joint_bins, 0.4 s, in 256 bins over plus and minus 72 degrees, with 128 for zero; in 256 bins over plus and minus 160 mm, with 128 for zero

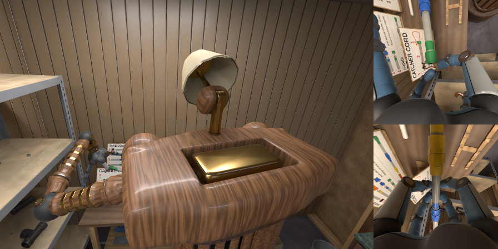R joints 19 49 -78 103 45 -79 -55, 632 186 238, 22 43 -88, -64 75 20, 29, tips 0 -24 178, 25 1 178, 0 25 178, -25 0 178. L joints 74 65 -74 102 80 -96 46, 653 445 345, 12 -29 -95, -92 -38 0, 15, tips 0 18 162, 145 0 158, 0 -17 162, -144 0 159. Torso joints 552. Base. Camera -453 298 1127, 86 -33 -39, -33 -94 5

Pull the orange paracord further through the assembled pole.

128 128 128 128 128 128 128 19 128 128 128 128 128 128 128 128 128 128 128 128 128 127 128 127 129 128 126 18 128 128 128 128 128 128 128 128 129 127 128 127 128 128 128 128
